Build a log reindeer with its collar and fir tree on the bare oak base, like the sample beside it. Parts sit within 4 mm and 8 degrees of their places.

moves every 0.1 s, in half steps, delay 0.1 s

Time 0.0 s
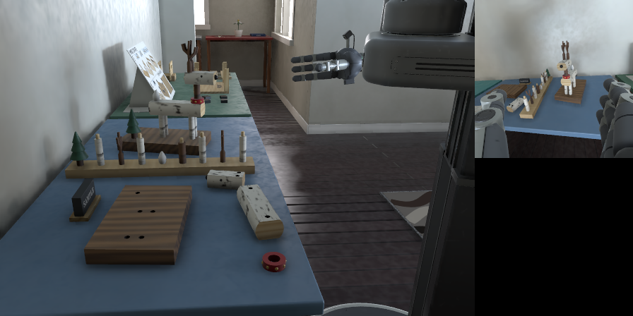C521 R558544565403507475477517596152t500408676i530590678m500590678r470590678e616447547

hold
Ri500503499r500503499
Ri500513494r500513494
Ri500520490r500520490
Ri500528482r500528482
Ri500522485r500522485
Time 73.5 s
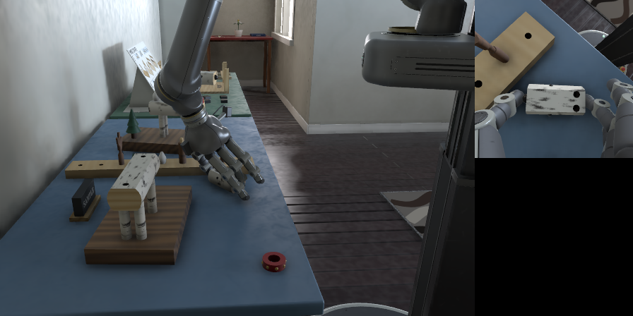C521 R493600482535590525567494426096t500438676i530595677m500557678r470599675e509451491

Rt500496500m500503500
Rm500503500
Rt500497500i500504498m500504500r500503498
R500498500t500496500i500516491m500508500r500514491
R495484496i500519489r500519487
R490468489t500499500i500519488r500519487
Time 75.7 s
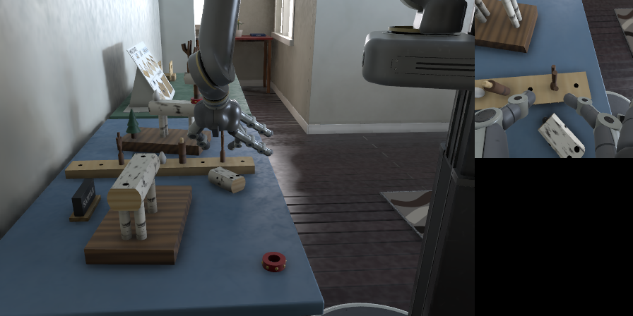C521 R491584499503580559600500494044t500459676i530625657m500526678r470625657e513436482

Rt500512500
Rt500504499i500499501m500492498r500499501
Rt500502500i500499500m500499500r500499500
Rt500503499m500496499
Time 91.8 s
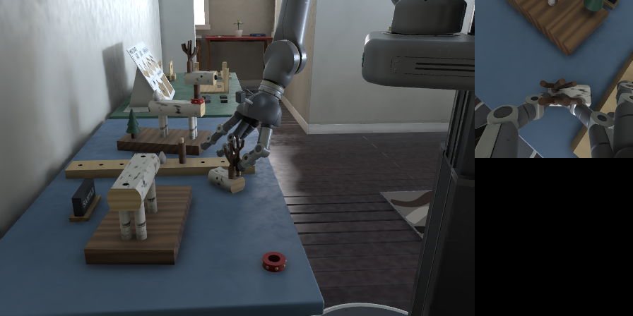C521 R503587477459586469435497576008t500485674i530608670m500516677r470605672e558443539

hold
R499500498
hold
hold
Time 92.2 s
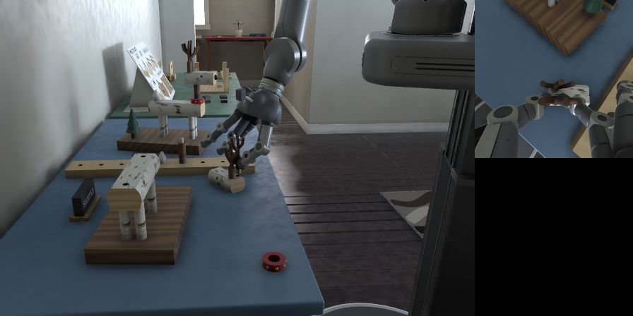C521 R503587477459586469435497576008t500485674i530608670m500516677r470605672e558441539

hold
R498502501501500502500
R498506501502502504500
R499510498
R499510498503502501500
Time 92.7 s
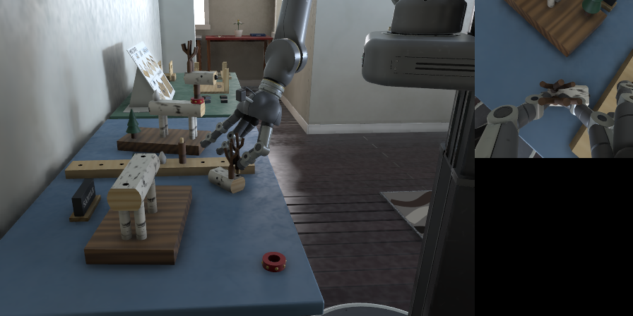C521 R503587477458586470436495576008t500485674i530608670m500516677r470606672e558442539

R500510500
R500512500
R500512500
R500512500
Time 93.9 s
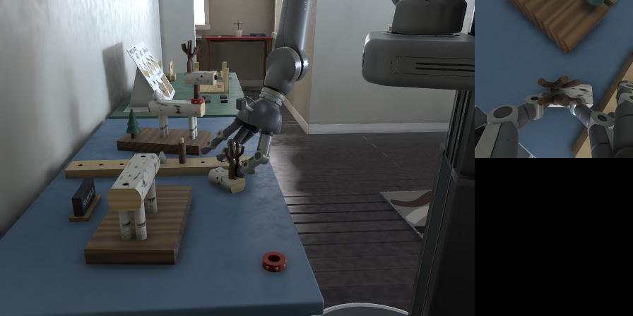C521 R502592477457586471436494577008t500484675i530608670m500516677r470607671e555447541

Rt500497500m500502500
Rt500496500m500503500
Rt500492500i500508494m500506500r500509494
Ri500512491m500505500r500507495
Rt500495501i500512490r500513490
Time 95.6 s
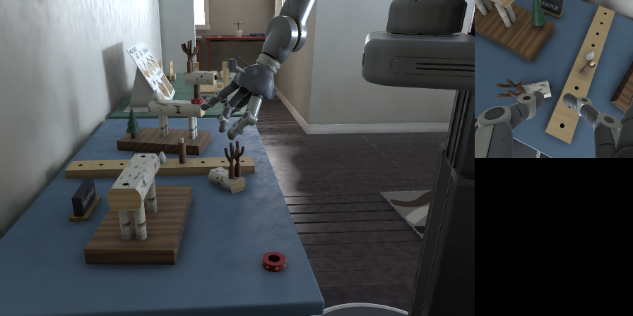C521 R494572498446581479460497592031t500471676i530625657m500526678r470624657e579433541

R427512545496526509500
R429528528497520508500
R444536514500512504500r500499501
R462534504501506502500
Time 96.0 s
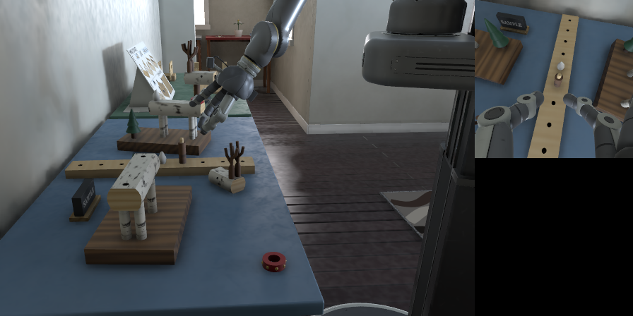C521 R478574508438577487479500598031t500471676i530625657m500526678r470625656e574441544

R481520499
R496506497
hold
hold
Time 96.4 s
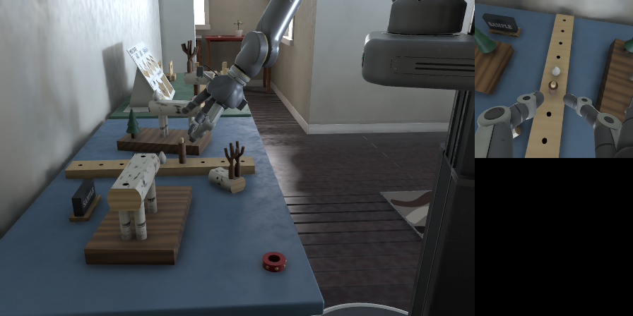C521 R473578509437577489482500598031t500471676i530625657m500526678r470625657e569447545

R492512497
R482524496
R472534494
R469536493
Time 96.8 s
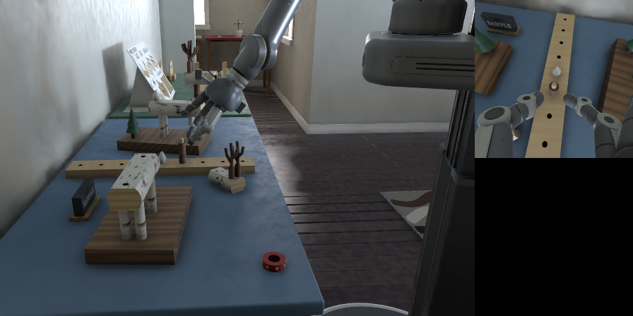C521 R471581508437577489482500598031t500471676i530625657m500526678r470625657e566449546

R477530494
R485520497
R493510499
hold
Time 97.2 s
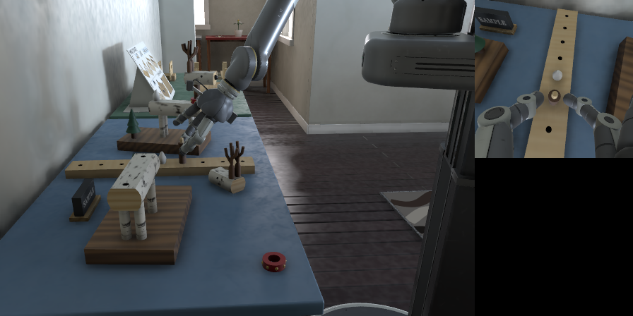C521 R465588507437577489482500598031t500471676i530625657m500526678r470625657e560456546

hold
Rt500504500m500497500
Rt500505500m500496500
Rt500505500
Rt500505500m500496500
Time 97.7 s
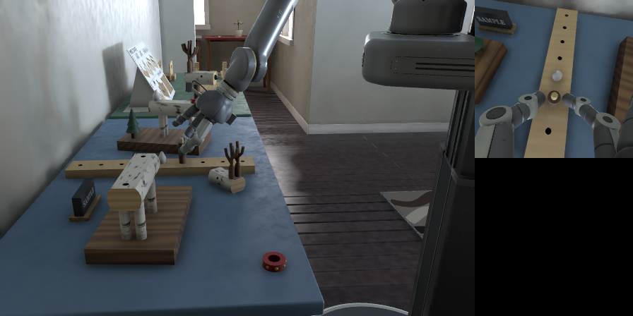C521 R465588507437577489482500598026t500474676i530625657m500523678r470625657e560456546

Rt500505500m500496500
Rt500505500m500496500
Rt500505500m500496500
Rt500501500m500499500
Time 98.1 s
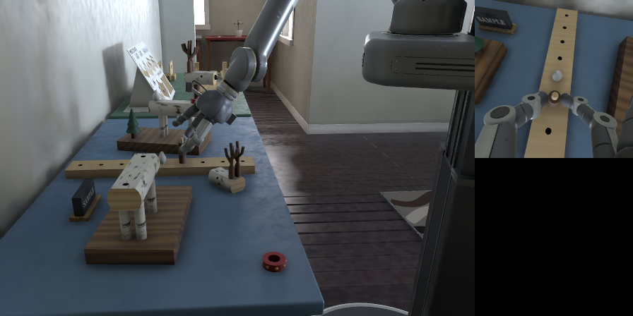C521 R465588507437577489482500598017t500479676i530625657m500520678r470625657e560456546

Rt500509496i500498502m500485494r500497503
Rt500518492i500494505m500472487r500493506
R500498500t500524488i500491508m500463480r500493506
R500484500i500492507r500492506
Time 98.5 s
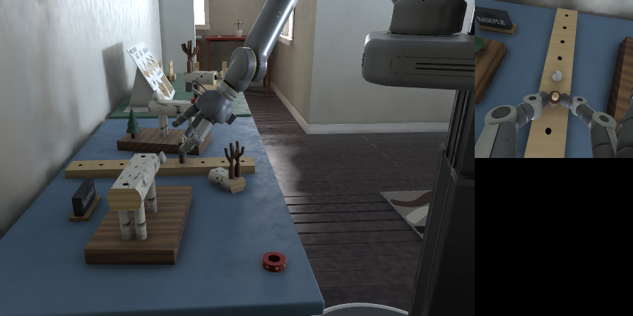C521 R465588507437577489482500598013t500481675i530621660m500518677r470621661e560456546

R498466496t500524489i500492506m500464481r500492506
R498450483t500523489i500492506r500492506
R495442464i500494504r500492505
R493442438r500492505
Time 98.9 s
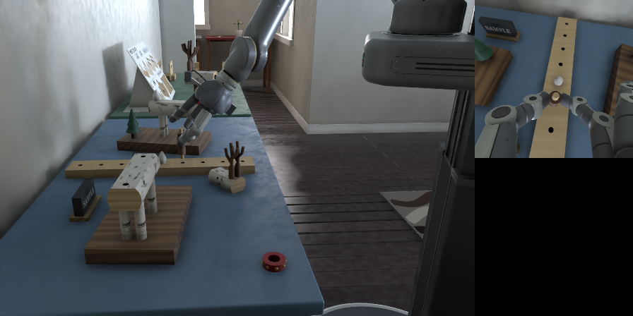C521 R465580505437577489482500598013t500482675i530609669m500518677r470612668e560450544

R491446419i500499500r500493504
R490452408r500492504
R489458406
R489460406r500494503
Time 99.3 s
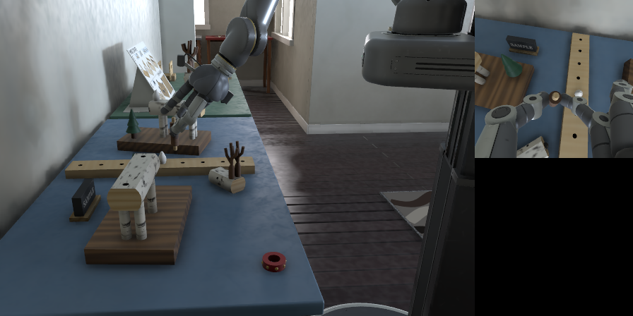C521 R463568486437577489482500598013t500482675i530602674m500518677r470602673e553437534

R489458406498498501500r500494503
R490458408
R491458405500498500500
R491460405e467462429
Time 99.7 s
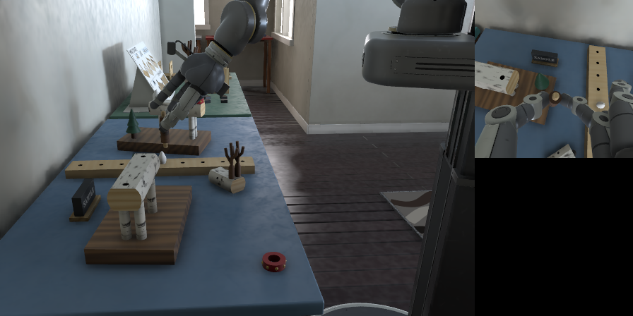C521 R461559466437577488481500598013t500482675i530602674m500518677r470596676e544428521

R489460406e472466429
R489462406e475466425
R491462405e480468423
R490464404500498500500e482470422
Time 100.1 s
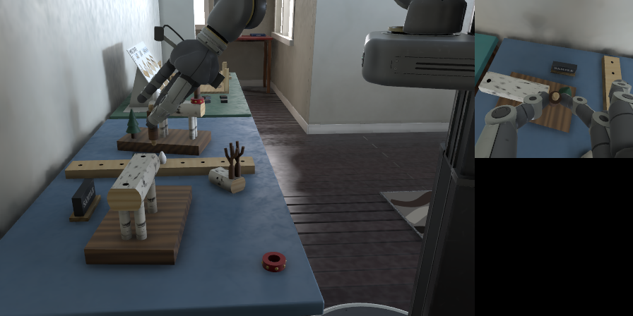C521 R458550444437577488481500598013t500482675i530602674m500518677r470595676e538420504

R490466404e483476423
R490472404e480484427
R489480402e477494431
R490490408e473504440
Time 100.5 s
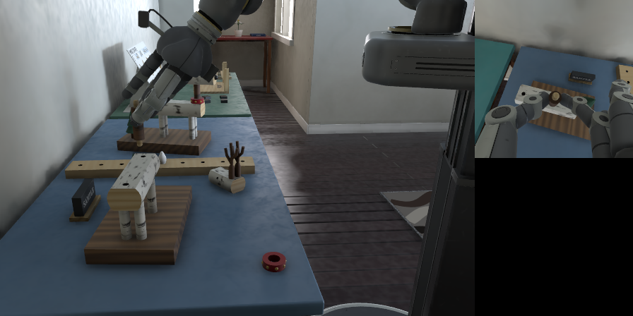C521 R456543423437577488480500598013t500482675i530602674m500518677r470595676e533414487

R491502419500498500500
R493520438
R496534457
R499540476
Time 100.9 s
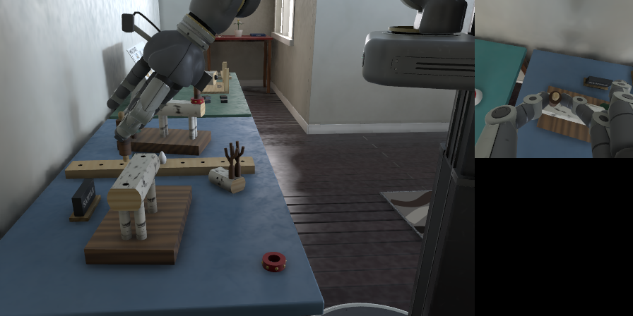C521 R454546406438577488480500598013t500482675i530602674m500518677r470595676e526417475

R500536491
R502522499
hold
hold
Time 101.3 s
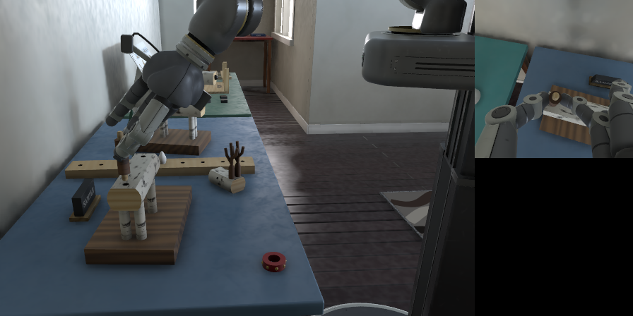C521 R454552404437577487480500598013t500482675i530602674m500518677r470595676e520424473

R500500500
hold
R500504500503500501500
R502508499505500502500
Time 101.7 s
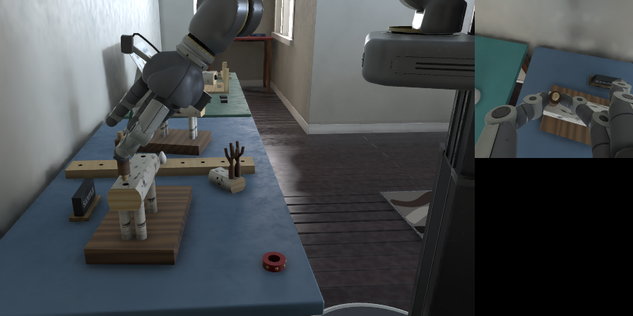C521 R454552404437577487480499598013t500482675i530602674m500518677r470595676e520424473

R501510497
R500510500
R501510502
R500512500
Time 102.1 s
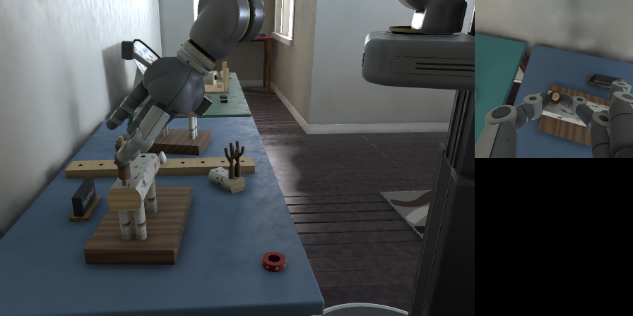C521 R454555404437577489480497598013t500482675i530602674m500518677r470595676e519426472

R499512498
R500510500
R501508502
hold
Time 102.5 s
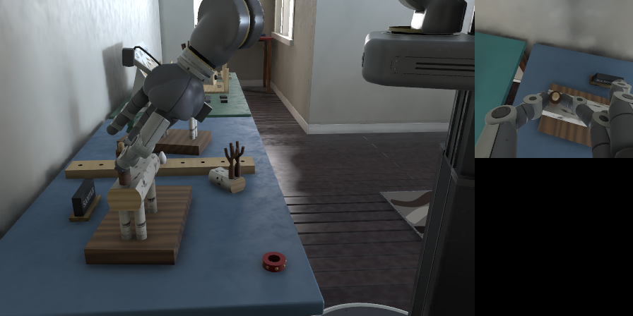C521 R454557404437577489480497598013t500482675i530602674m500518677r470595676e517428472

hold
hold
Rt500513495i500504498m500479491
Rt500501500i500501500m500498500
Rt500499500m500501500
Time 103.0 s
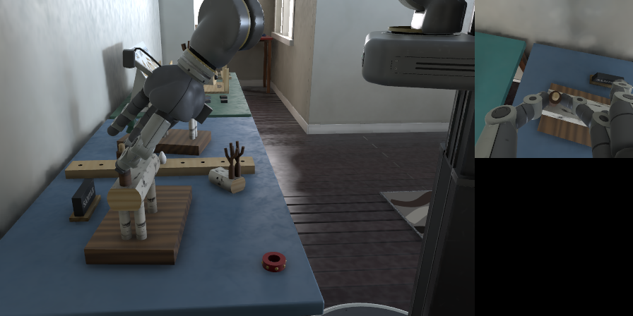C521 R454557404437577489480497598013t500481675i530603674m500518677r470595676e517428472

Rt500497500m500502500
Rt500497499m500503499
Rt500493500i500506496m500505500r500507497
Rt500493500i500508495m500506500r500517491
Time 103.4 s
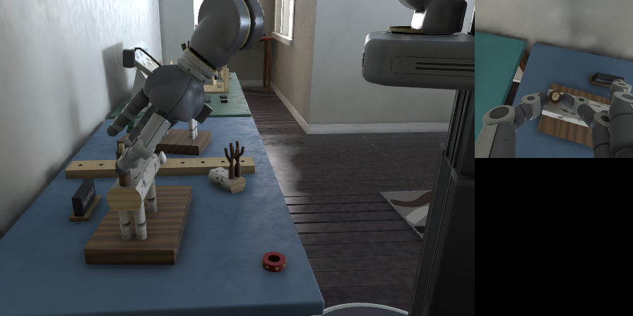C521 R454557404437577489480497598020t500478675i530601675m500522677r470595676e517428472

Ri500515490m500504501r500522486
Ri500520486r500519487
Ri500515488r500512491
R505494502r500508493e502498504
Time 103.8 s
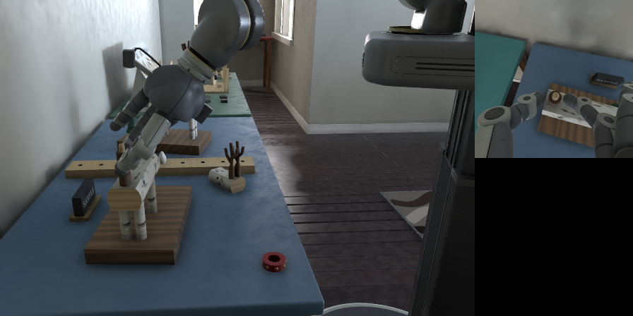C521 R454557404437577489480497598031t500472675i530616665m500526678r470618663e517428472

R517480502i500505496r500505496e513482504
R530472505500498500500i500507493e525470505
R546476505501492497500r500502498e529470512
R556494504502484495500t500492501i500505496m500508500
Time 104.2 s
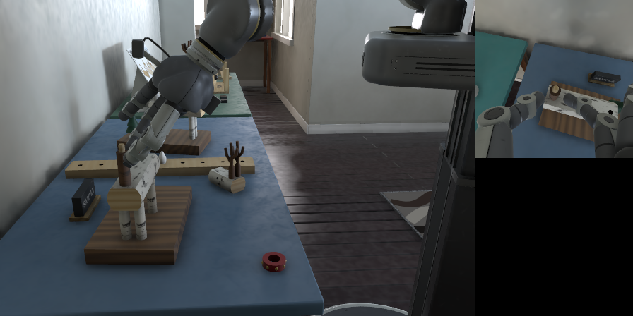C521 R459553404437577488478497598031t500472675i530620662m500526678r470624657e520424473

R565516504501476493500t500487501i500503497m500512500
R569534502503470492500
R568544501502466490500i500505496
R565548500502466490500i500503497
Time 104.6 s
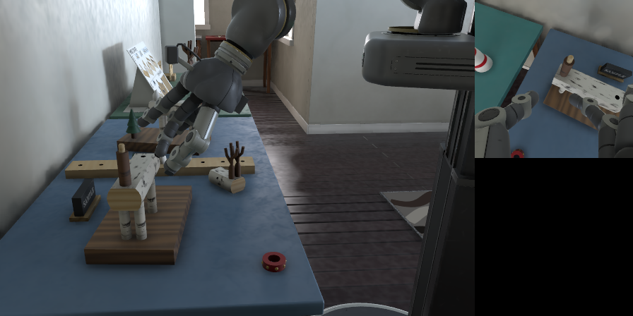C521 R474558405445580478459497591052t500461676i530619662m500537678r470624657e522422478

R565548500503468492500
R567548499504468491500i500505496e482534530
R565546500504466491500i500505496e483532524
R565546500504466491500i500508493e484528513
